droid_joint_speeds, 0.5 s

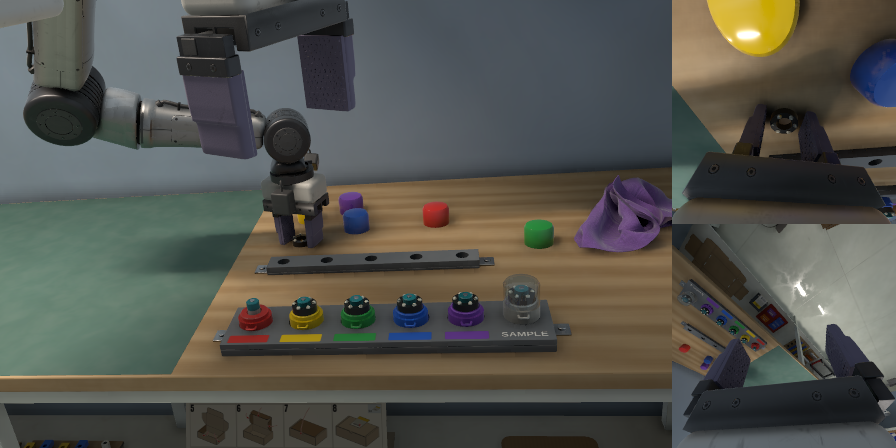R joints 79 11 -82 101 80 -97 89, 446 49 382, 0 0 -100, 0 -100 0, 94. L joints -40 4 44 104 30 -77 58, 37 503 15, 0 0 -100, 98 17 0, 42. Torso joints 550. Base. Camera 752 -289 500, -57 71 -41, 80 58 -11

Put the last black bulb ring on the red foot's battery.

[0.00, 0.00, 0.00, 0.00, 0.00, 0.00, 0.00, 0.00, 0.00, 0.00, 0.00, 0.00, 0.00, 0.00, 0.00, 0.71, 0.000, 0.000, 0.000, 0.000]
